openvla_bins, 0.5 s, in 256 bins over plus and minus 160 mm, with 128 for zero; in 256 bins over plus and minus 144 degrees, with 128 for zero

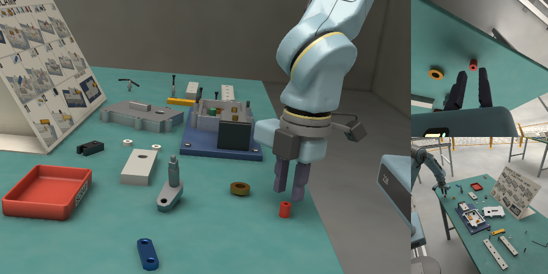R 128 77 667, -8 94 32, 61 30 -74, 23. Base. Camera 317, 8 -95 -31

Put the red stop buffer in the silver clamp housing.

125 143 135 128 128 128 83 128 128 128
